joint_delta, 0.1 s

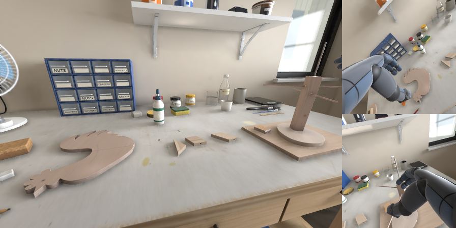R joints 29 55 30 84 74 -82 32, 501 -578 268, 41 66 -63, 85 -53 1, 55, tips 17 5 105, 26 75 107, 7 75 107. L joints 125 29 -81 101 85 -97 72, 476 101 400, 0 0 -100, -100 0 0, 52, tips 17 -6 106, 26 -74 107, 7 -74 107. Torso joints 361. Camera 244 -21 248, 92 -20 -33, -22 -98 0

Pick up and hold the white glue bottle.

R502468461590454525599499t500500500i500501500m500500500 L500500500500499500500501t500500500i500500500m500500500
